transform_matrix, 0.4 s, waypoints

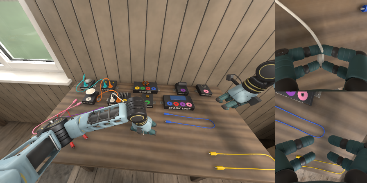R 484 -378 146, 17 7 -98, 34 -94 0, 22, tips 19 -19 109, 19 20 109, -19 19 109, -19 -19 109. L 394 -10 32, 18 -18 -97, -19 -97 14, 0, tips 19 4 107, 19 -5 106, -19 -10 107, -19 10 107. Base. Camera 136 5 528, 73 6 -68, 8 -100 0
right matrix: 0.924 0.345 0.165 0.484 0.339 -0.939 0.066 -0.378 0.178 -0.005 -0.984 0.146; gripper: 0.022; thumb: 0.019 -0.019 0.109; index: 0.019 0.020 0.109; middle: -0.019 0.019 0.109; ring: -0.019 -0.019 0.109
left matrix: 0.964 -0.193 0.184 0.394 -0.161 -0.971 -0.177 -0.010 0.212 0.142 -0.967 0.032; gripper: 0.000; thumb: 0.019 0.004 0.107; index: 0.019 -0.005 0.106; middle: -0.019 -0.010 0.107; ring: -0.019 0.010 0.107
base: 0.000 0.000 0.000

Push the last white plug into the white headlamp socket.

right gripper: 0.023; thumb: 0.019 -0.020 0.109; index: 0.019 0.019 0.109
left matrix: 0.963 -0.195 0.183 0.394 -0.162 -0.970 -0.181 -0.011 0.213 0.145 -0.966 0.023; thumb: 0.019 -0.010 0.093; index: 0.019 0.016 0.084; middle: -0.019 0.009 0.086; ring: -0.019 -0.010 0.086
